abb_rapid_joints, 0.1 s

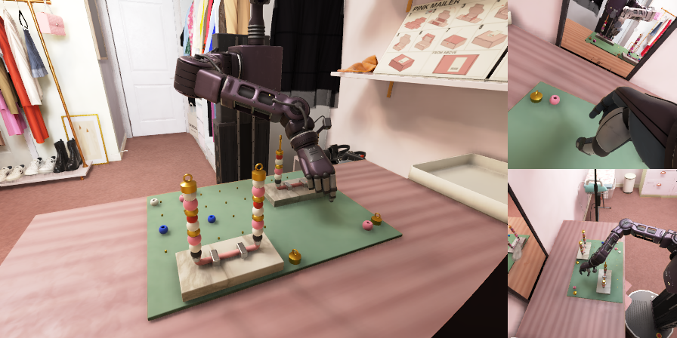R joints 88 32 -106 91 50 -53 94, 606 -71 87, 5 25 -97, 98 -21 -1, 22, tips 13 15 104, 13 63 106, 5 36 62, -8 34 55, -18 32 49. Torso joints 659. Base. Camera 993 -434 370, -83 38 -41, 41 91 1
MoveAbsJ [88.0,32.4,-105.6,90.7,49.9,-53.5,93.8], vmax, fine, tool0;
g_MoveTo 21.6;
Set_thumb [13.0,15.5,104.4];
Set_index [12.8,63.1,105.7];
Set_middle [5.3,36.3,62.3];
Set_ring [-8.3,33.5,55.0];
Set_little [-17.9,32.4,49.4];
Set_torso [658.8];
Set_base [0.0,0.0,0.0];

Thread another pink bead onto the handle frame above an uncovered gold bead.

MoveAbsJ [85.4,19.6,-105.7,74.6,50.8,-55.4,95.7], vmax, fine, tool0;
Set_thumb [13.0,15.1,104.4];
Set_index [12.7,63.0,105.7];
Set_middle [5.3,36.4,62.6];
Set_ring [-8.3,33.6,54.9];
Set_little [-17.5,32.3,48.9];
Set_torso [660.1];
Set_base [-0.1,0.0,0.0];
